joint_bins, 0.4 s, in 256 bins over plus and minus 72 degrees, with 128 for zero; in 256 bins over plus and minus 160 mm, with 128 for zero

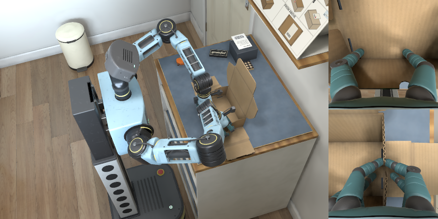R joints 115 33 -123 121 -113 62 3, 478 -97 40, 48 1 -87, 3 -100 0, 0, tips 19 -5 130, 19 9 127, -19 24 131, -19 -24 131. L joints 107 23 -112 107 -80 71 -9, 409 39 28, 3 0 -100, 1 -100 0, 80, tips 19 48 131, 19 -48 131, -19 -48 131, -19 48 131. Torso joints 624. Base. Camera 70 -973 1422, 9 61 -78, 96 -26 -10

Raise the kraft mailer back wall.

128 127 130 121 144 128 115 0 128 128 128 128 128 128 128 128 128 128 128 128 128 128 128 128 128 128 128 183 128 128 128 128 128 128 128 128 128 128 128 128 128 128 128 128
